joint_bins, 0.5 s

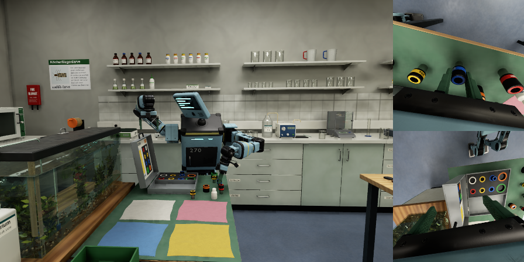R joints 48 129 15 110 -42 103 -155, 319 -400 385, 0 0 -100, 0 100 0, 110. L joints 116 30 -88 90 93 -76 -37, 552 90 43, -2 -26 -96, 99 -10 1, 30. Torso joints 334. Base. Camera 2184 -128 579, -99 4 -12, 4 100 -1

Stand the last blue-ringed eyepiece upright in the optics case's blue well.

128 128 128 128 128 128 128 255 139 128 137 131 137 114 133 52 128 128 128 128
